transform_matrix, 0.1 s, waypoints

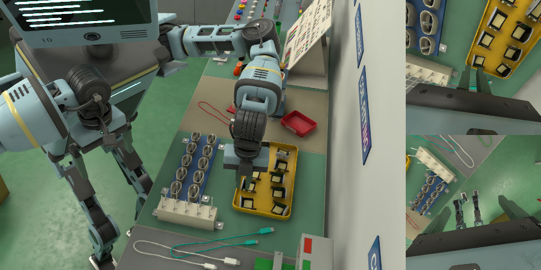R 379 -161 1051, -1 1 -100, -1 -100 -1, 110. L 557 123 894, -1 -1 -100, 75 66 -2, 15. Base. Camera 1005 -441 1720, -54 50 -67, 68 73 0
right matrix: 1.000 -0.011 -0.010 0.379 -0.011 -1.000 0.013 -0.161 -0.010 -0.013 -1.000 1.051; gripper: 0.110
left matrix: -0.656 0.755 -0.015 0.557 0.755 0.656 -0.012 0.123 0.001 -0.019 -1.000 0.894; gripper: 0.015
base: 0.000 0.000 0.000

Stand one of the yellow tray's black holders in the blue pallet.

right matrix: 1.000 -0.014 -0.012 0.379 -0.014 -1.000 0.016 -0.161 -0.012 -0.015 -1.000 1.051
left matrix: -0.655 0.755 -0.016 0.557 0.755 0.655 -0.011 0.123 0.002 -0.019 -1.000 0.890
base: 0.000 -0.001 0.000
